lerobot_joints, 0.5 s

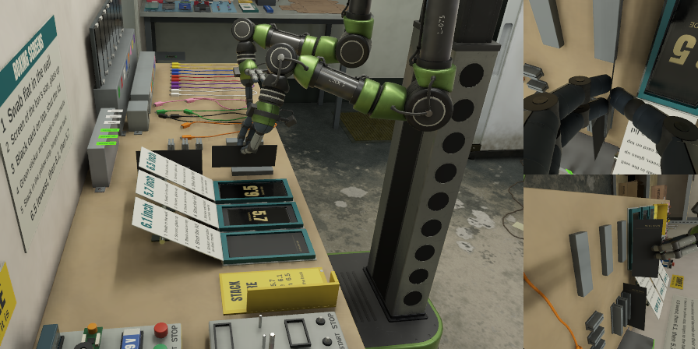R joints 24 -8 106 21 -109 -115, 368 -190 906, -9 89 -45, -5 45 89, 126, tips 0 -86 139, 12 84 140, -12 85 140. L joints -23 -12 118 -28 -97 -65, 435 105 897, 34 -30 -89, 4 95 -31, 0, tips 0 6 145, 12 -7 146, -12 -7 146. Torso joints 692. Base. Camera 590 1213 1463, -15 -85 -50, -99 15 5
{"right_j1.pos": 24.1, "right_j2.pos": -7.7, "right_j3.pos": 106.2, "right_j4.pos": 21.2, "right_j5.pos": -109.1, "right_j6.pos": -114.6, "right_grip.pos": 100, "right_thumb_x.pos": 0.0, "right_thumb_y.pos": -85.6, "right_thumb_z.pos": 139.0, "right_index_x.pos": 11.5, "right_index_y.pos": 84.0, "right_index_z.pos": 140.3, "right_middle_x.pos": -11.5, "right_middle_y.pos": 84.6, "right_middle_z.pos": 140.1, "left_j1.pos": -22.6, "left_j2.pos": -12.1, "left_j3.pos": 118.2, "left_j4.pos": -27.6, "left_j5.pos": -97.4, "left_j6.pos": -65.0, "left_grip.pos": 0, "left_thumb_x.pos": 0.0, "left_thumb_y.pos": 6.4, "left_thumb_z.pos": 144.8, "left_index_x.pos": 11.5, "left_index_y.pos": -6.9, "left_index_z.pos": 146.0, "left_middle_x.pos": -11.5, "left_middle_y.pos": -7.4, "left_middle_z.pos": 146.1, "t1.pos": 691.9, "forward.pos": 0.0, "left.pos": 0.0, "turn_left.pos": 0.0}

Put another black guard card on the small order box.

{"right_j1.pos": 24.0, "right_j2.pos": -7.6, "right_j3.pos": 106.1, "right_j4.pos": 21.2, "right_j5.pos": -109.0, "right_j6.pos": -114.6, "right_grip.pos": 100, "right_thumb_x.pos": 0.0, "right_thumb_y.pos": -85.5, "right_thumb_z.pos": 139.5, "right_index_x.pos": 11.5, "right_index_y.pos": 84.6, "right_index_z.pos": 140.2, "right_middle_x.pos": -11.5, "right_middle_y.pos": 85.5, "right_middle_z.pos": 139.8, "left_j1.pos": 22.7, "left_j2.pos": -15.2, "left_j3.pos": 115.8, "left_j4.pos": 6.4, "left_j5.pos": -83.6, "left_j6.pos": -101.2, "left_grip.pos": 0, "left_thumb_x.pos": 0.0, "left_thumb_y.pos": -1.6, "left_thumb_z.pos": 141.1, "left_index_x.pos": 11.5, "left_index_y.pos": -1.1, "left_index_z.pos": 143.4, "left_middle_x.pos": -11.5, "left_middle_y.pos": -2.2, "left_middle_z.pos": 143.9, "t1.pos": 691.9, "forward.pos": 0.0, "left.pos": 0.0, "turn_left.pos": 0.0}
